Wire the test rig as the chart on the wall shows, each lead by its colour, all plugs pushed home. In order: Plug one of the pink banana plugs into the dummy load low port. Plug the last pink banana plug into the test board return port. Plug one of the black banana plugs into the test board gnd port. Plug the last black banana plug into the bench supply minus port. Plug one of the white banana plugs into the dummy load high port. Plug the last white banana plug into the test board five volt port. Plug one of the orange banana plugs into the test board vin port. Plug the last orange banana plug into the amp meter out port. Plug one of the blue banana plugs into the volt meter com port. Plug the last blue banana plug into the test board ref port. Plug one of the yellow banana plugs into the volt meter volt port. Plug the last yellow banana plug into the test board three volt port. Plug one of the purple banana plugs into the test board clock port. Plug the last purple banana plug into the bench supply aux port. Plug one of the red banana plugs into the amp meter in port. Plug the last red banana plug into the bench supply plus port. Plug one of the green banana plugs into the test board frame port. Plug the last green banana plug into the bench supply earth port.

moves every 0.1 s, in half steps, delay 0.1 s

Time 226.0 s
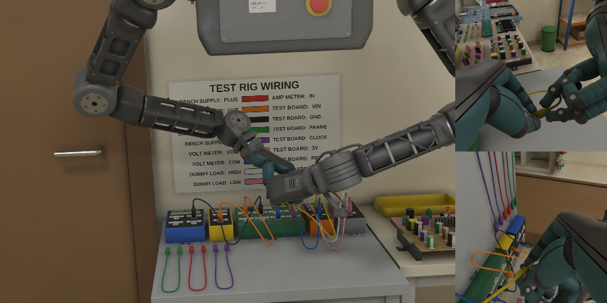C513 R523615609496551586400501495000t515536624i517555626m506543574r490540566e631552581 L524617617502587450400500496000t514463624i516442625m507455563r490456555e418546619

Rt500502499i500495498
Rt501507498i502490497m500500498r500501498
Rt501508497i502488496m500500497r500500497 Lt502491497
Rm500500497r500500497
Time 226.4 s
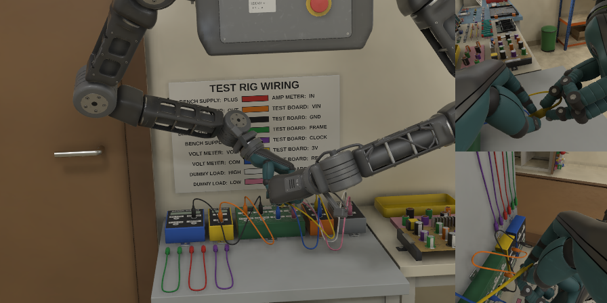C513 R523615609496551586400501495000t515537625i517553626m506543573r490541565e631552581 L524617617502587450400500496000t514463624i516442625m507455563r490456555e418546619

Rm500500497r500500497
Rm500500497r500500497
Rm500500497r500500497 Li501509498
Lt501496499i501504499
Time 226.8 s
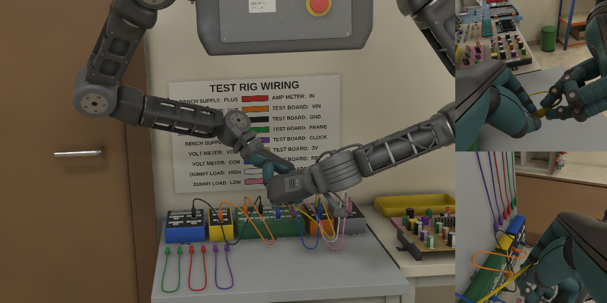C513 R523615609496551586400501495000t515537624i517553626m506543569r490540561e631552581 L524617617502587450400500496000t515463624i516442625m507455563r490456555e418546619

Rm500500497r500501497 Lt500501500i500500499
Lt500503500i500498499
Lt500503500i500497500
Rm500501498r500501499
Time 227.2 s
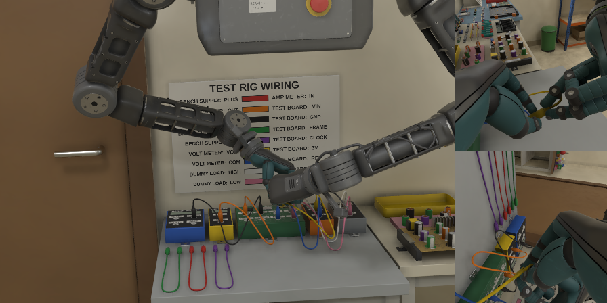C513 R523615609496551586400501495000t515537624i517553626m506543566r490541558e631552581 L524617617502587450400500496003t515465624i516440625m507455563r490456555e418546619

hold
Lt500502500i499500500m500500502r500501502
L500498502m500502504r500502506
L500486508m500501508r500503506
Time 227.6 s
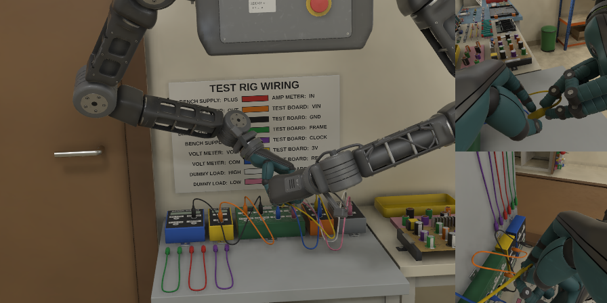C513 R523615609496551586400501495000t515536624i517553626m506544564r490542557e631552581 L524617617502587450400500496006t515467624i515438625m507455564r490457557e418546619

L497470518t500501500m500501504r500502506
L481468518m500500502r500501505
L458476510m499500502
R499500504498500500500 L437492494510500501500m499499503r500500502
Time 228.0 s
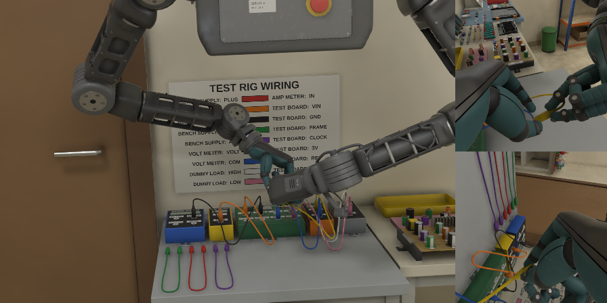C513 R524615609496551586400501495000t515536624i517553626m506544564r490542557e631552581 L522612620502587450400500496006t515468624i515438625m507456569r490460565e414543619

R500500508496502501500 L426506481525500500500m500500502
R499496527485504500500 L424514474531500502500m500500502
R500492549473504501500 L426516473532500502500m500500502e436456452
R500490566467504502500 L430516476532500502500m500500502
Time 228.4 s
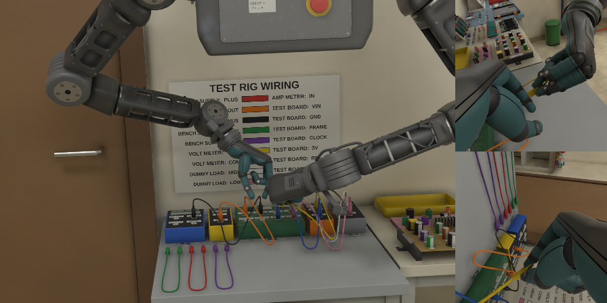C513 R523615613498557582400500497000t515536624i517553626m506544564r490542557e633551583 L506613617501594465400500496006t515468624i515438625m506456572r490460566e400535610

R501490568467506502500 L430516476531500502500
R499490553470506503500e506494549 L440514476527500501500m500500501
R498492541477504502500 L455510482520500501500
R501494546477504500500 L475506492512500501500
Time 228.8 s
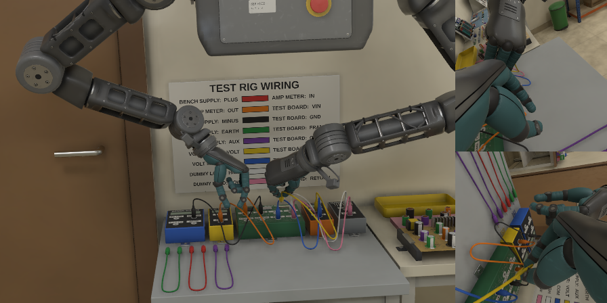C513 R523614625499574568400498501000t515536624i517553626m506544564r490542557e634550593 L493617613501599486400500496006t515468624i515438625m506456574r490460566e391527600

R503494554471504501500
R501490566467506502500 L498500501502500500500
R500490570464506503500 L500500502
R499492568462506503500
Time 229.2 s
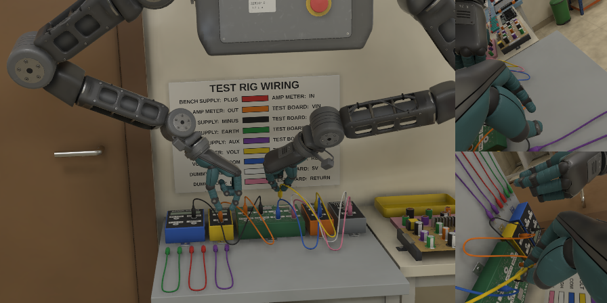C513 R523613638500588548400498505000t515536624i517553626m506544564r490542557e635548606 L491617613500600490400500496006t515468624i515438625m506456574r490460566e390526599

R500492570462506503500
R500492570462506503500
R500494570462506503500
R499504568462506503500
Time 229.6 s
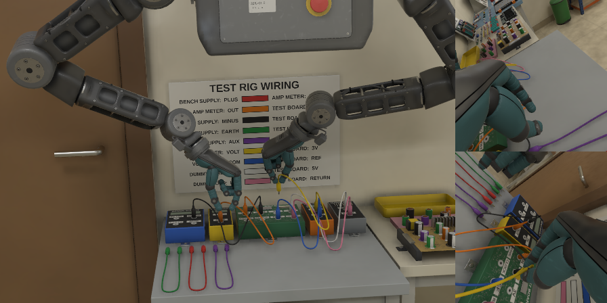C513 R524612650501596526400498509000t515536624i517553626m506544564r490542557e633542623 L491617612500599490400500496006t515468624i515438625m506456574r490460566e390526599

R498514565462506503500
R499532553468504502500
R500548539479504501500
R501552521489502501500
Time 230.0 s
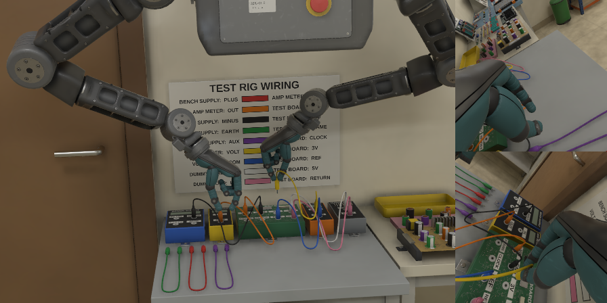C513 R523617662500600503401500512000t515536624i517553626m506544564r490542557e627539634 L491617613500600490400500496006t515468624i515438625m506456574r490460566e390526599

R499542510
R501524504500500500500
R500510500
hold
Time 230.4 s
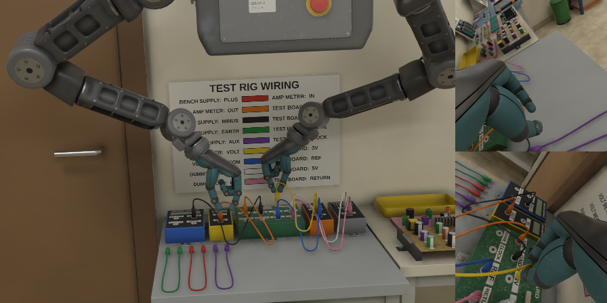C513 R523624664500600500401500513000t515536624i517553626m506544564r490542557e625540634 L491617612500599490400500496006t515468624i515438625m506456574r490460566e390526599

hold
hold
hold
hold
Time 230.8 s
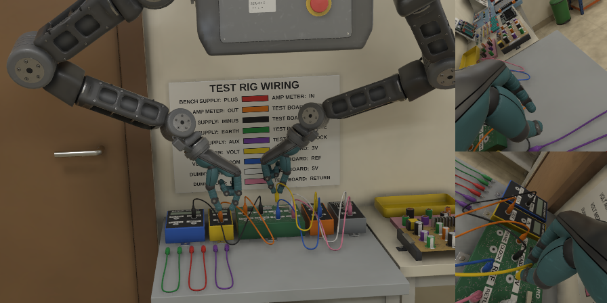C513 R523624664500600500401500513000t515536624i517553626m506544564r490542557e625540634 L491617612500599490400500496006t515468624i515438625m506456574r490460566e390526599

hold
hold
hold
R499510496497500503500e499498506
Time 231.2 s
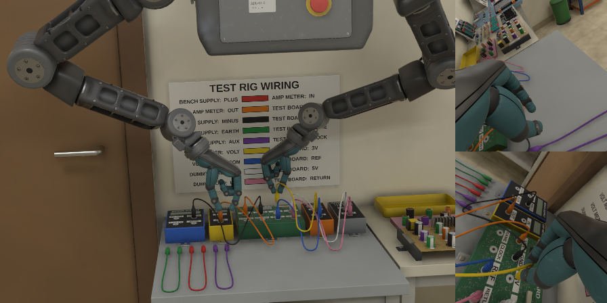C513 R523624664500600500401500513000t515536624i517553626m506544564r490542557e625540634 L491617612500599490400500496006t515468624i515438625m506456574r490460566e390526599

R500518494495500505500
R499520498495500505500
R496516501
R495514503
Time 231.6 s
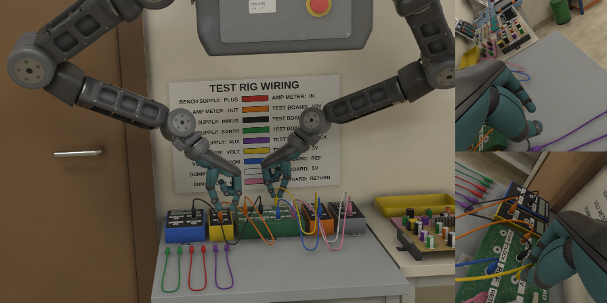C513 R523628663497600497401497513000t515536624i517553626m506544564r490542557e624541635 L491617612500599490400500496006t515468624i515438625m506456574r490460566e390526599

R495510503
R497506503
hold
hold
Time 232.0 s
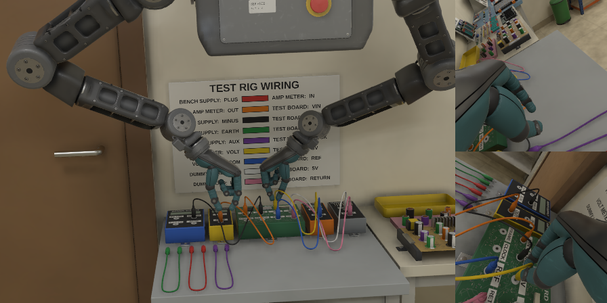C513 R522629664497600497401497513000t515536624i517553626m506544564r490542557e623541635 L491617613500599490400500496006t515468624i515438625m506456574r490460566e390526599

hold
R505512497
R507522496
R507524496
R505524497
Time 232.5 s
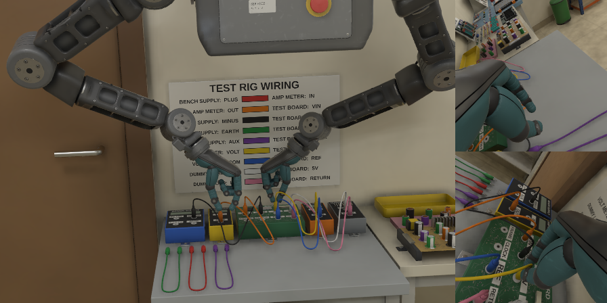C513 R523631664496600497401497513000t515536624i517552626m506544564r490542557e622542635 L491617613500599490400500496006t515468624i515438625m506456574r490460566e390526599

R507528496
R506528491
R508524492
hold
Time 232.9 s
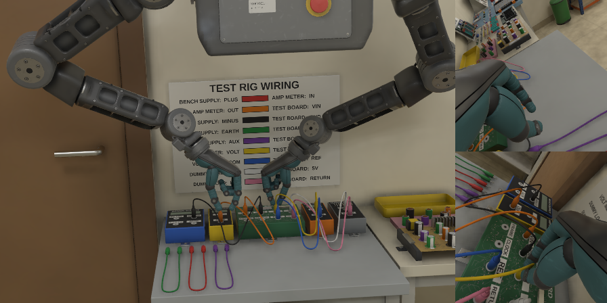C513 R523633664496600498401496513000t515536624i517552625m506544564r490542557e622542635 L491617613500599490400500496006t515468624i515438625m506456574r490460566e390526599

hold
R505512495t501506498i501493498m500500501r500500501
R503502497t501500499i500502500m500499505r500499504
R500502498t501493500i499511500m500500506r500498507
R500496500t500491501i498514500m500500506r500498507
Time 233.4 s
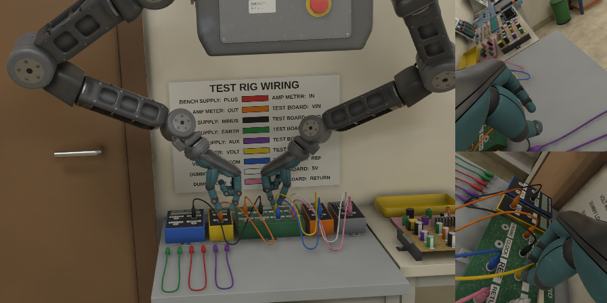C513 R523632664497600497401497513000t515535624i516554626m507544568r490541560e622542635 L491617612500599490400500496006t515468624i515438625m506456574r490460566e390526599

R500472502t500492501i498513500m500500502 L500500506
R499444504502500500500i499506500m500500502r500500502 L498502514
R496424491509500498500i500501500m500500502 L499504520502500499500
R492418467515498498500 L498504522
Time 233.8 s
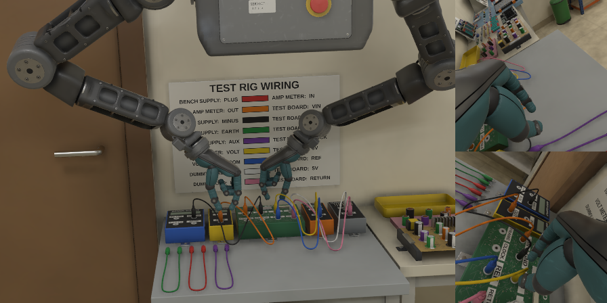C513 R523625664497600498401497513014t515527625i515567626m507544572r490540566e626540635 L491617614500600490400500496006t515468624i515438625m506456574r490460566e390526600

R486440432523496498500m500500502 L498504522504500501500
R484468409532494498500 L500504525
R482486394536494497500 L498506522502500500500
R480494392536496497500 L498508524502500499500
